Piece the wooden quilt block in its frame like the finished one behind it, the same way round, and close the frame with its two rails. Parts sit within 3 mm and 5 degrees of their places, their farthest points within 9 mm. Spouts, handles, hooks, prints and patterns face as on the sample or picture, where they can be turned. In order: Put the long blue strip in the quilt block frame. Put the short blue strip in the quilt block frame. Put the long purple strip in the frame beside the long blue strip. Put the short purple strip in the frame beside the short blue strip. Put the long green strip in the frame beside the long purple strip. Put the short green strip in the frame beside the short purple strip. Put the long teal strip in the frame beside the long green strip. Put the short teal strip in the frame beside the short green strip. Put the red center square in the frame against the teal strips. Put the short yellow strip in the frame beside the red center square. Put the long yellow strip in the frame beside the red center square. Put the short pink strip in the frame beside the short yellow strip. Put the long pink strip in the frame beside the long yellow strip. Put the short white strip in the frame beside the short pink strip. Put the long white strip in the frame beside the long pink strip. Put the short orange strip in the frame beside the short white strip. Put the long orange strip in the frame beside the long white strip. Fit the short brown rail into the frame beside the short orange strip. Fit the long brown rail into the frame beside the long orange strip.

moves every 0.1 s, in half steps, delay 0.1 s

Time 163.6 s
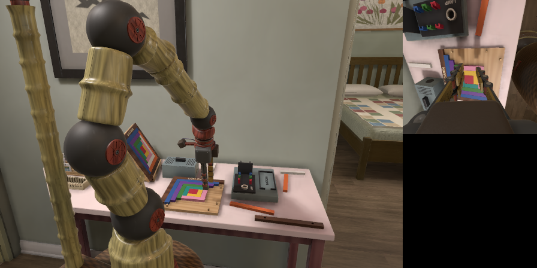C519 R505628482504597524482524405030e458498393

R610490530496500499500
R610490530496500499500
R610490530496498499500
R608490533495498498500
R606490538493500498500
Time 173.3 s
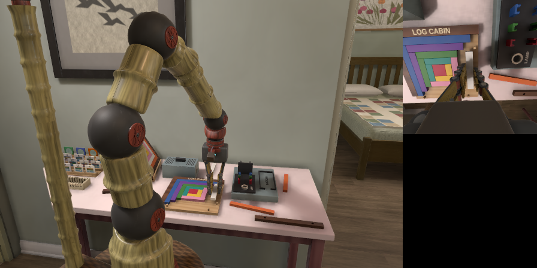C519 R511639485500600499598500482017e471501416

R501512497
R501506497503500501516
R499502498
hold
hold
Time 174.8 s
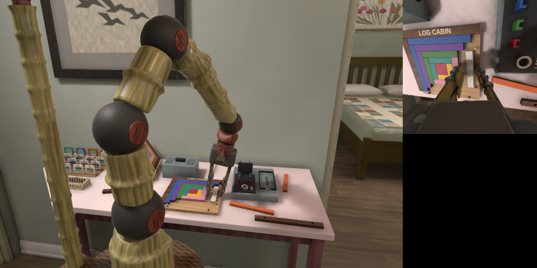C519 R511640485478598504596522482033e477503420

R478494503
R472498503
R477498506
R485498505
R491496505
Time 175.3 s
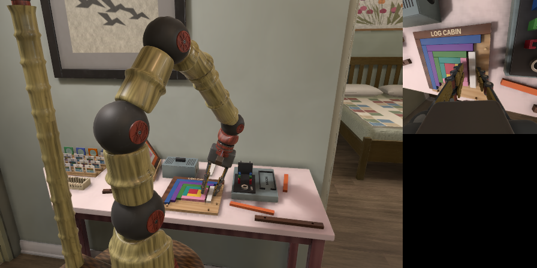C519 R506640486472596505594528483033e479503421

hold
hold
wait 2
R503490497
R506482498
R506468504
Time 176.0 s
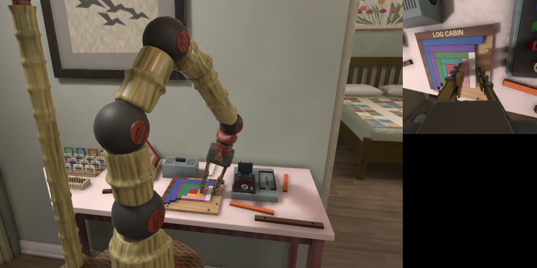C519 R505639487472596505594529483033e478503420

R503460516499500496497
R505460545497502492500
R506470572499502490500
R508482592499502490500
R508490597499502490500
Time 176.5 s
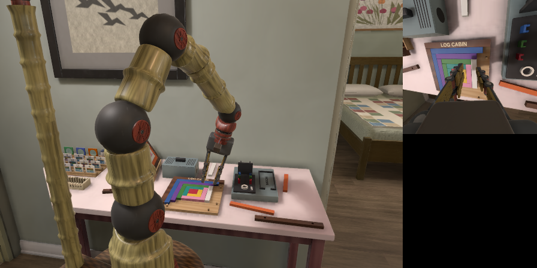C519 R507631496477597505595524481033e477502422

R508494599499502490500
R508496597501502489500
R508498599501502489500
R508498599501500489500
R508502597501500489500
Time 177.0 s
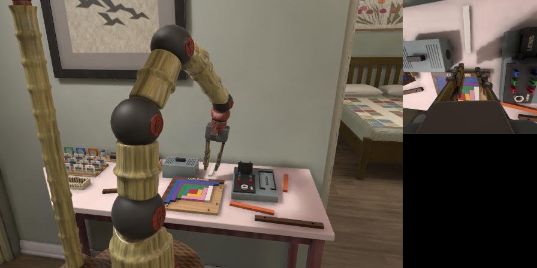C519 R509630522486599502597514479030e480508439

R509506594500502487500
R507516578500502487500
R506522561501502489500
R505524534501502491500
R503518514501502491500
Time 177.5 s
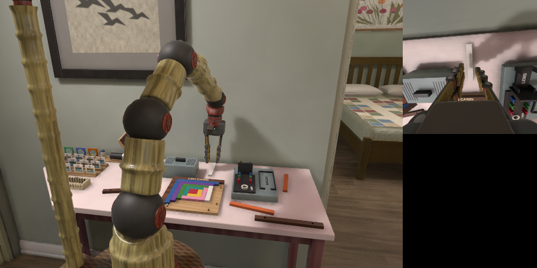C519 R511634545496600500598504478030e481517456

R503508501
hold
R501498497
hold
hold
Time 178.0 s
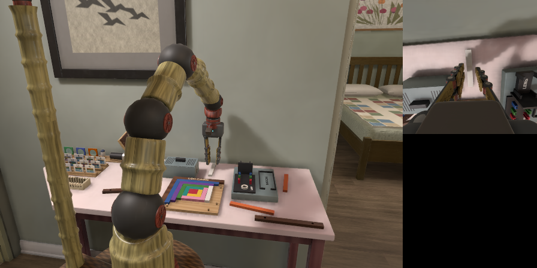C519 R511637547500600500597500478030e481519458

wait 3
R499502492500498500500
R498510488
R496516489500498500500
R497520492
R501522496
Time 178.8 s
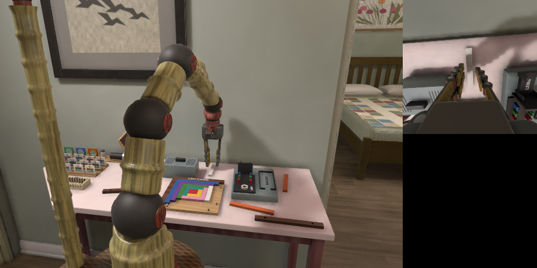C519 R511639546500600500598500479030e481519458

R501522497
R501514497
R499506496
hold
R501498497
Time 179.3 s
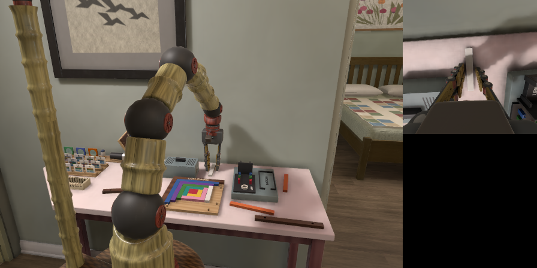C519 R511644545500600500598500479030e481521460

hold
R501498497500500500481
hold
hold
hold
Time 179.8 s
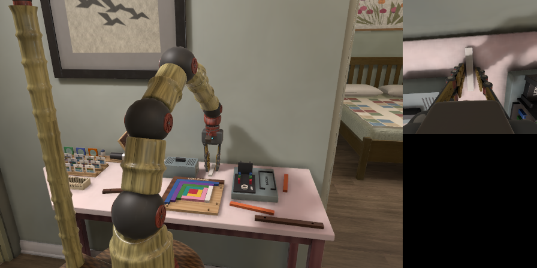C519 R511645545500600500598500479030e481521460

hold
hold
hold
hold
R501488497
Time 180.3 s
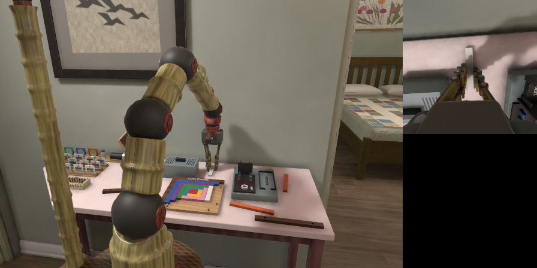C519 R511645545500600500598500479017e481521460

R501476497
R500462494
R497450484
R492446471500502500500
R490450459500504500500
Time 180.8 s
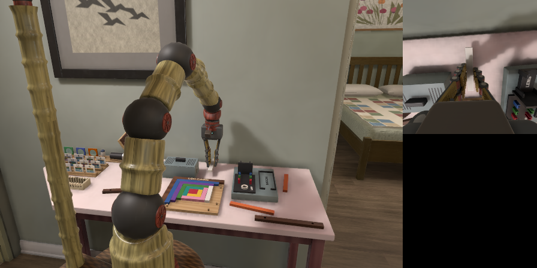C519 R510637544500600501598500479017e480518457

R486462448498510501500
R486472441498522501500
R486482439498530501500
R485490437498536501500
R483494438500538500500
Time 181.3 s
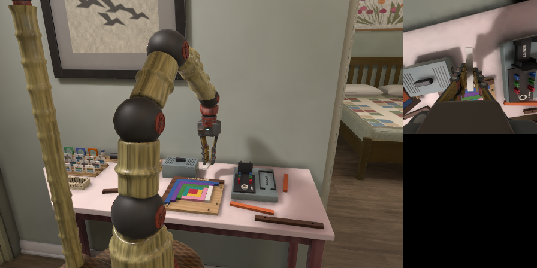C519 R506630530500600500593500462017e476509444

R482494436500538500500
R484494436498538501500
R484496436499538503500
R485498437498538501500
R485498437500538500500
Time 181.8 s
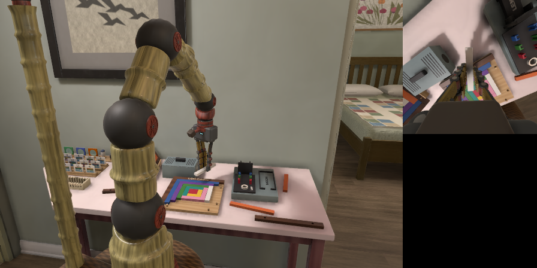C519 R502629514500600500574501433017e472504432

R483496438500538500500
R482496436498538501500
R482496436498538501500
R485498437498538501500
R485498437500538500500
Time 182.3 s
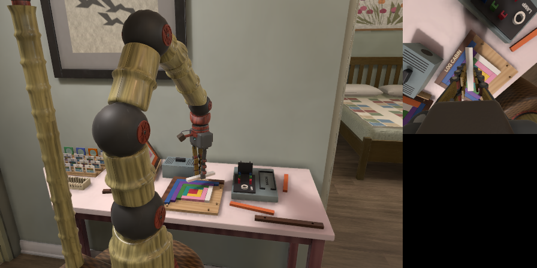C519 R497629498500600500547500411017e468500418

R484498436500538500500
R482498436498538501500
R483498438498538501500
R485502437498538501500
R485504437500538500500
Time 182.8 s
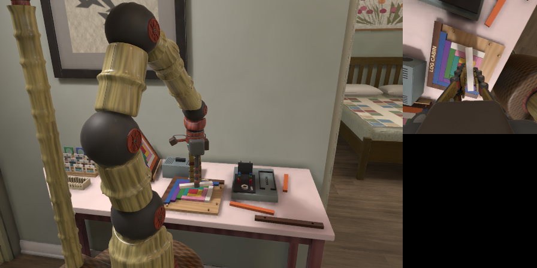C519 R493629482500600500513500401017e463498405

R486510439500536500500
R484518442500534500500
R489524455498528501500
R494522475498518501500
R498516488498510501500
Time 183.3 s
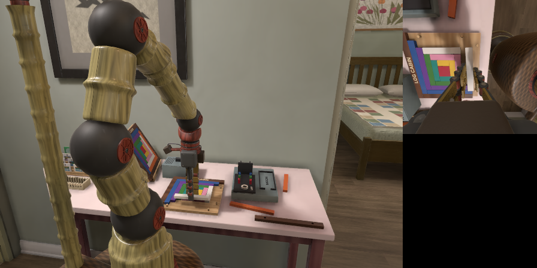C519 R489634468500600500484500401017e459498394

hold
hold
hold
hold
hold
hold
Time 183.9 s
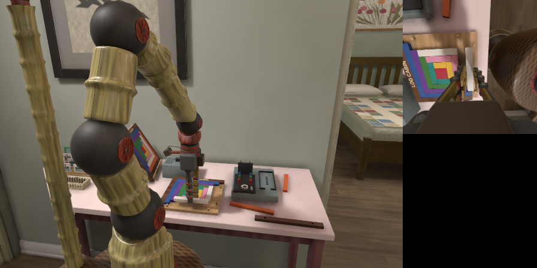C519 R489636468500600499481499402017e459498395

hold
R502506499502498499500
R502516499
R501520497
R501518497
R499514496
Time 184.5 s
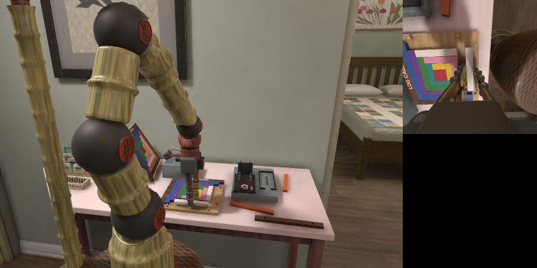C519 R489640468500600500482500402017e460498397

R499508498500500500516
hold
hold
hold
hold
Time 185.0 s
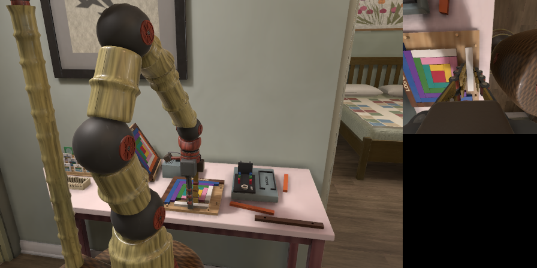C519 R489641468500600500482500402023e461499399

hold
R501496497504500501500
R501494496516500499500
R499490492530502494500
R500488494538502493500
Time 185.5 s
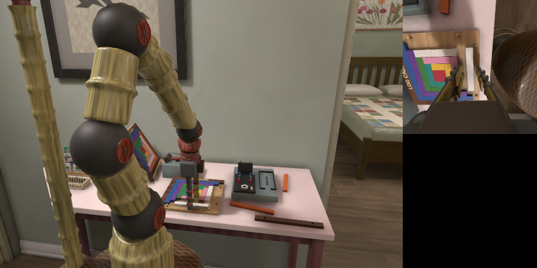C519 R489641468501600507482507402033e460499396

R503490501538500493500
R505494515524500496500
R506496523
R503498527
R500498523e510502516
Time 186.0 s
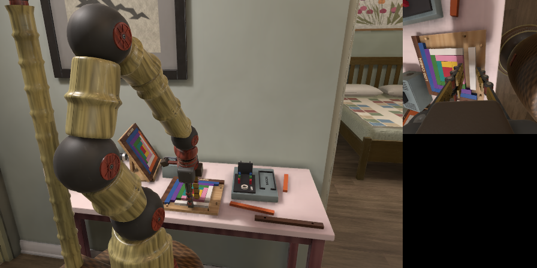C519 R489640471505596528482528406033e454500383

R499498515
R498496507502500499500
hold
hold
hold
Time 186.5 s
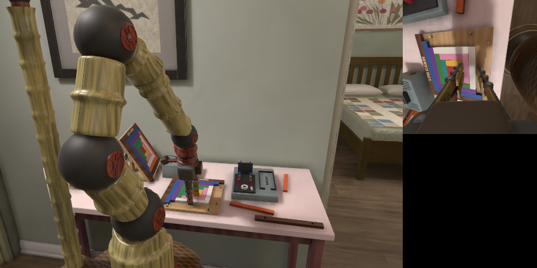C519 R489640474505596528482529406033e455501386

R502492495
R501482491
R504466494500498500500
R513456500498494501497
R541454514496484501500
R568460525494474502500
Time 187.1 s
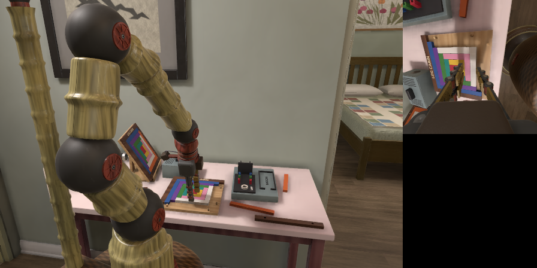C519 R490634473505596528484529406033e453500382

R586470534494468500500
R593480536493466498500
R594486535493464498500
R592488534493464498500
R593488536495464498500
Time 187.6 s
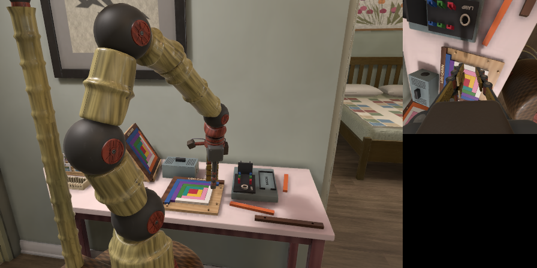C519 R511627482497597523511523403030e462499398

R593490536494466496500
R594490535494466496500
R594488535494466496500
R593488536494464496500
R593490536496464493500
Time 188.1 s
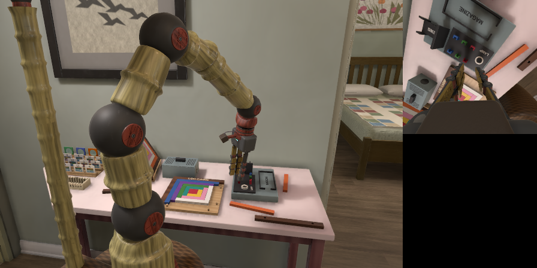C519 R536625491492599515541517411030e480502416

R593490536496466493500
R592490534496466493500
R593488536496466493500
R591490537496464493500
R591494537496464493500
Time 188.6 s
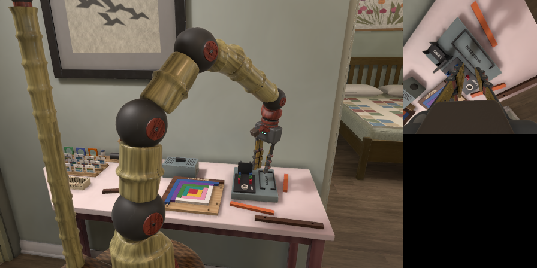C519 R560623501492599507568510428030e496510430

R590504535497466492500
R586522534497466492500
R578538530497466492500
R554552522497466492500
R529554511499468492500
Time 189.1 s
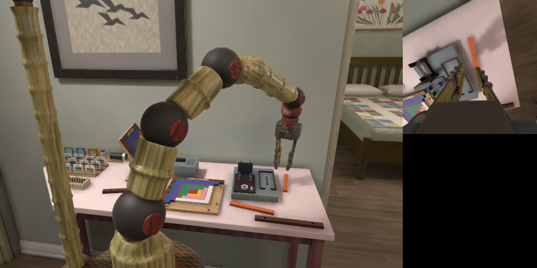C519 R584627510496600501588504453030e513523443

R508542504500478494500
R500526500501488496500
R497512499501494497500
hold
hold
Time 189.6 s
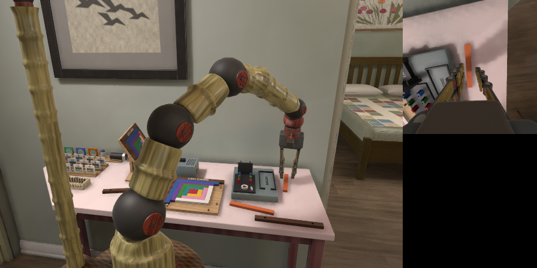C519 R588637512499600500595501469030e516528447

hold
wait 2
R496496499
R494496500
hold
hold
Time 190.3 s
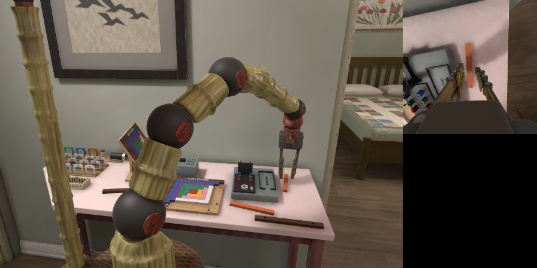C519 R588637512499600500595501469030e516528446

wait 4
R497506499
R495516498
R495524498
R496524499
R497518499
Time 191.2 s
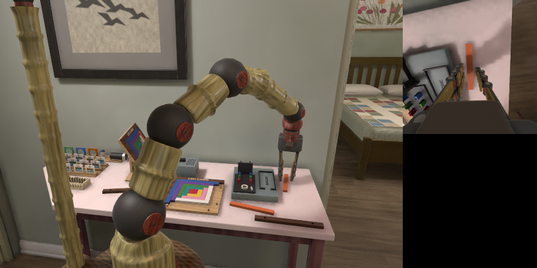C519 R587641512499600500595501469030e516529447

R497510499
hold
hold
R498494501499500498481
hold
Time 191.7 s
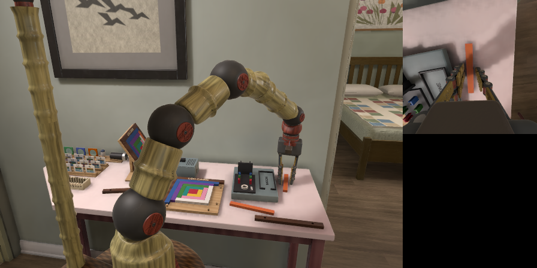C519 R587644512499600500595501469030e517530448

hold
hold
hold
hold
hold
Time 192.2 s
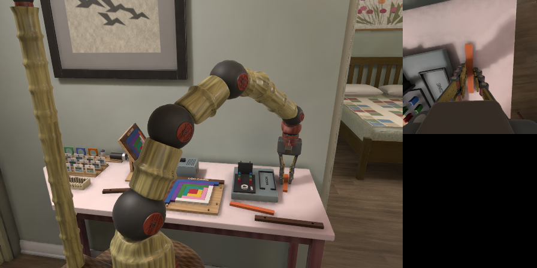C519 R587644512500600500595500469017e517530448

hold
R497494499
R497484499501500502500
R495470498501500504500
R489452491502498506500
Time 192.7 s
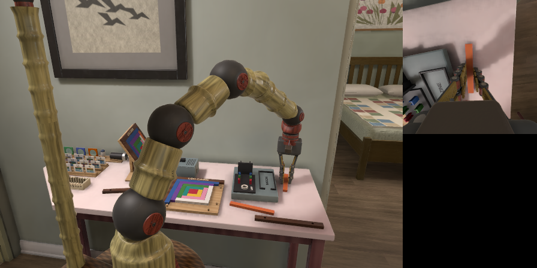C519 R587643512499600500595501469017e517529448

R477440482503496508500
R457436466503496508500
R436442450503496508500
R422458438503498508500
R415472436501498510500
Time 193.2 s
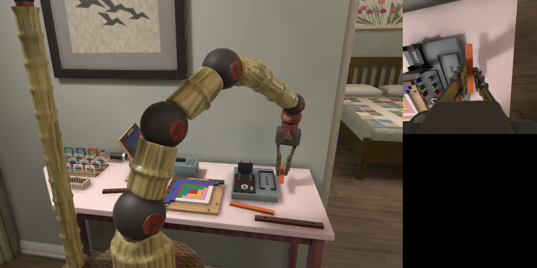C519 R579630506494600502596506472017e510520440

R411484437499496511500
R407486443499496511500
R401486451501496510500
R397486459501496510500
R395486466501496510500
